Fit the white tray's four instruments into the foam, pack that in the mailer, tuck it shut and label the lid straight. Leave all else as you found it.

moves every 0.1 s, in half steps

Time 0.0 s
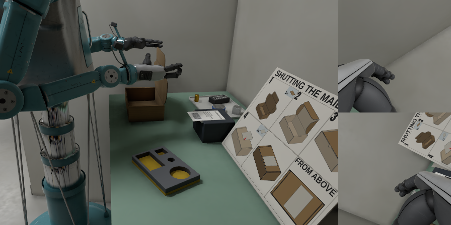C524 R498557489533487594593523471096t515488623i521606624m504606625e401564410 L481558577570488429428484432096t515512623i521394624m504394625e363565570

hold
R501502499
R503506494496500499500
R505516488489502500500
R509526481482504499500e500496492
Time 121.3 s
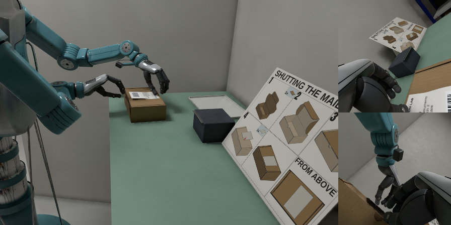C524 R455598514579557523554418518004t516539623i521557624m504558624e428583430 L493596523531593478424538553024t515473624i521434625m504434625e393574562

R506548476499494510500t500506498i500497499m500498499
R515542481500496508500t501510497i500493498m500496499
R518532487500496506500t499497501i500500501m500500501
R520520496499498504500t500498501i500501501m501500500
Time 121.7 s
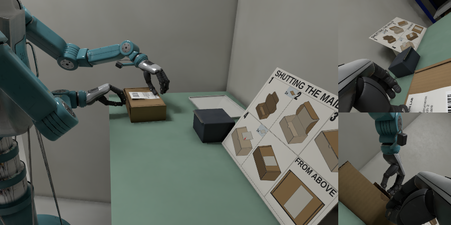C524 R457606510575561525558421520000t516541623i521556625m504556625e427584424 L494596523531593478424538553024t515473624i521434625m504434625e393575562

R521508501t499492502i500503501m500503501 L497514503
L484514499
R510504504 L472512495t497508502
Rm500503502 L460510493t500509502
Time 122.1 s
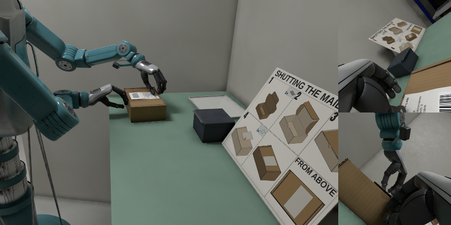C524 R459606511575561525558421520007t515535624i521558625m504556624e428584424 L490596522531592478424538553023t511472624i521434625m504434625e391576562

L454510490
Rm500504502 L453512489t503509502
L453512489t504509502
Rm500505502 L451512488t506510502
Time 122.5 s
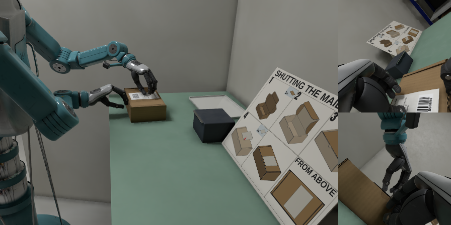C524 R459606511575561525558421520007t515535624i521558625m504556625e428584424 L480596520531592479424538553023t511472624i521434625m504434625e384580565

L451514488t506510502
R507502501m500505502 L454510487t505509501
R506500500 L457508490t504507501
R493494496m500505502 L473496494t504507501
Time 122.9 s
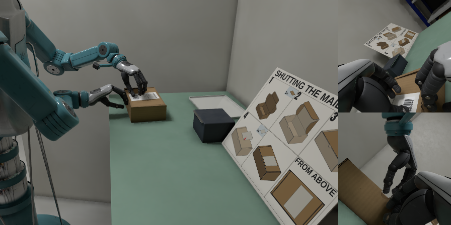C524 R459606510575561525558421520008t515535624i521558625m504557625e428584424 L471597517531593479424538553027t516476625i521434625m504434625e376582566

R483482486500498503500t500497500i500504500m500510502 L490482499m500499500
R492468468497496509500t500495500i500506500e520490464 L496466504500498500500i500499500e504498501
R510460449493494513500t500497500i500504500m500501499e536478441 L493458507500496500500t498498499i500497500m500497500
R526456437491492516500t500493501i500507501m500503499e543468425 L488458516499492499500t497498499i500495501m500495500
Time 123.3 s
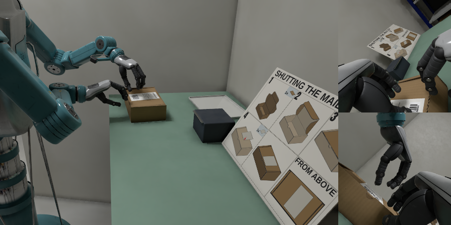C524 R458600502570567526563426524018t515531624i521563625m504565626e432582416 L470590518531593479423538552032t517479625i521432625m504432625e376582567

R533454432491490519500t500497501i500503501m500500499e540460417 L485456525500486497500t497496499i500497501m500497500
R536452432491490519500t500492500i500507500m500506499e537452414 L480458530500482497500t499503499i500493500m500493500
R537452431492492517500t500498500i500501500m500501500e532446415 L477456531497482497500t499500500i500498500m500498500
R537454431494492519500t500494500i500506500m500506500e528440414 L477458531497482497500t500506500i500494500m500494500
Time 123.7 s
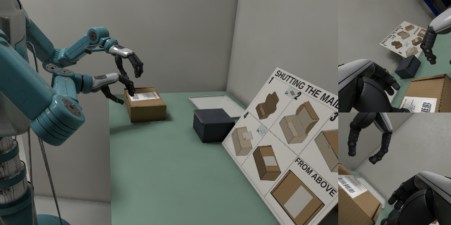C524 R465591490559576526569435532029t515525624i521568626m504569625e440572398 L466581524535592482419540543038t515480625i521426626m504426625e373582569

R537454434494490519500t500498500i500502500m500501500e523434414 L480460530498482496500t500502500i500499500m500499500
R533458438493490516500t500493500i500507500m500507500e516434419 L483464527500484497500t500507500i500494500m500494500
R528466447493492513500t501489500i500511500m500510500 L484472523499486499500t500509500i500491500m500492500
R517480470497496509500t501487500i500512500m500513500 L491484513m500492500
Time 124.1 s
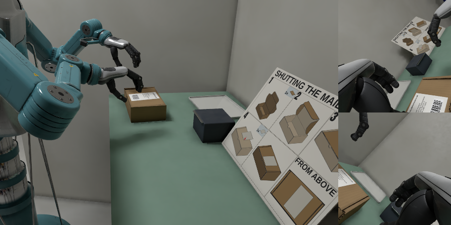C524 R471583476548584526574446540043t515518625i521576626m504576625e443559382 L462574530539591485415542532051t515486625i521420626m504420626e370581571

R507492490
Rm500504500
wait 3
L500500500
R499500499
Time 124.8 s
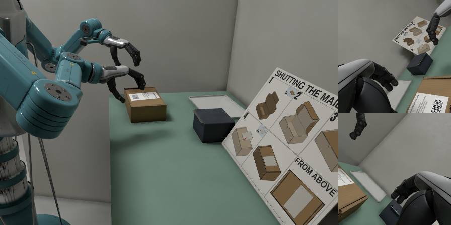C524 R472582475547585526574447540060t515509624i521584626m504584625e443557380 L462573530539591485415542531060t515490625i521416626m504416625e370581572

hold
hold
hold
L500500500
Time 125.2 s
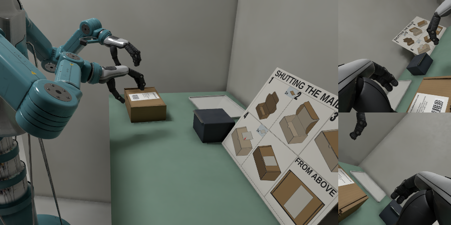C524 R472582475547585526574447540060t515509624i521584626m504584625e443557380 L462573530540591485415542531060t515490625i521416626m504416625e370581572

hold
hold
hold
hold
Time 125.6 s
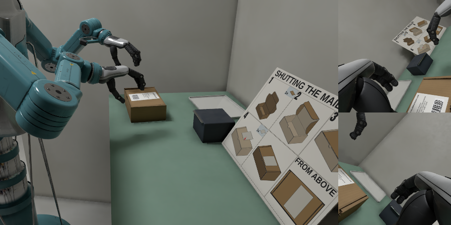C524 R472582475547585526574447540060t515509624i521584626m504584625e443557380 L462573530539591485415542531060t515490625i521416626m504416625e370581572

done
